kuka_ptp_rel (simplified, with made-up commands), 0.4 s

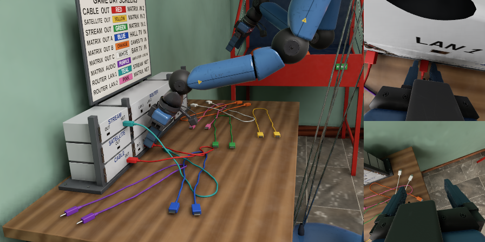R joints 33 0 120 13 -88 -20, 483 -419 253, 57 -10 -82, -17 -99 0, 94. L joints 8 15 65 6 -49 -10, 625 277 41, 51 0 -86, 0 -100 0, 30. Torso joints 804. Base. Camera 168 1279 446, 31 -90 -30, -95 -31 -6

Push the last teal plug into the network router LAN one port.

R: PTP_REL {A1 -0.12, A2 0.10, A3 -0.16, A4 -0.10, A5 0.04, A6 0.08}
L: PTP_REL {A1 0.03, A2 -0.12, A3 0.29, A4 0.00, A5 -0.23, A6 -0.01}
L: GRIP(31.8)
